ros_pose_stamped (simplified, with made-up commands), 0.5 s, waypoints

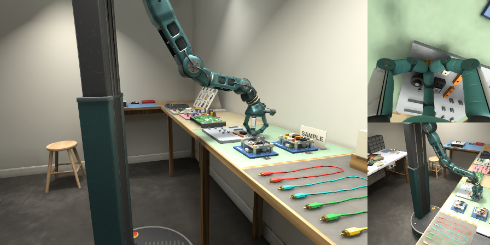R 550 104 7, 0 1 -100, -100 -2 0, 4, tips 0 -11 136, 9 5 137, -9 5 137. Base. Camera 154 -867 277, 5 98 -20, 100 -6 -2
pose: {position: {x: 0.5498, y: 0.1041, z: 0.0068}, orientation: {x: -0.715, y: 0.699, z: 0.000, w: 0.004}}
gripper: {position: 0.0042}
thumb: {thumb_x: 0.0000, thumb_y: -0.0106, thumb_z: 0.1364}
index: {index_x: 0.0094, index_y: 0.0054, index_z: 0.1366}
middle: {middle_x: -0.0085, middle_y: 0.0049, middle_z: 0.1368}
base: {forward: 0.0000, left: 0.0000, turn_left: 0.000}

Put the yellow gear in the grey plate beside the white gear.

pose: {position: {x: 0.5438, y: 0.1018, z: 0.0248}, orientation: {x: -0.715, y: 0.699, z: 0.000, w: 0.004}}
gripper: {position: 0.0003}
thumb: {thumb_x: 0.0000, thumb_y: -0.0051, thumb_z: 0.1324}
index: {index_x: 0.0014, index_y: 0.0004, index_z: 0.1296}
middle: {middle_x: 0.0000, middle_y: -0.0001, middle_z: 0.1303}
